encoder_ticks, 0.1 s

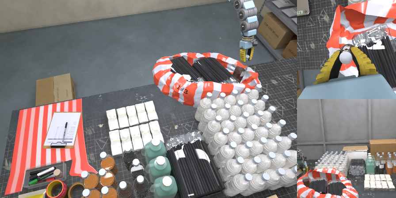R joints -43 24 18 1 13 -19 -4, 865 202 243, 42 8 -90, 19 -98 0, 22. Torso joints 525. Base. Camera 1681 -628 1174, -57 12 -82, 21 98 0
1559,2320,2251,2065,2191,1837,1997,22,525,0,0,2048

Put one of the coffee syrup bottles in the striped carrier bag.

1577,2321,2239,2060,2183,1844,2000,5,525,0,0,2048
